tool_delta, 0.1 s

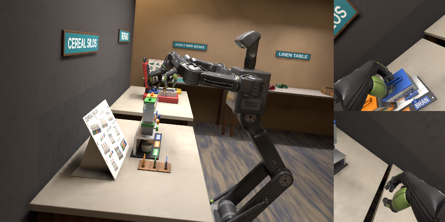R 54 310 2170, 1 100 0, -100 1 8, 22, tips 15 28 124, 24 65 125, 6 66 125, -10 40 66, -22 39 60. L -50 285 1837, 0 100 1, 100 0 -7, 8, tips 16 -35 124, 24 -57 126, 5 -57 125, -10 -43 55, -22 -42 50. Base. Camera 605, 2 22 97, 99 -10 0

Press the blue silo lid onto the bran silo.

R500500500500500500499t500500500i500500500m500501499r500500500l500500500 L499500504500500500492t502479492i497511496m500510495r500501500l500500500 B500500500
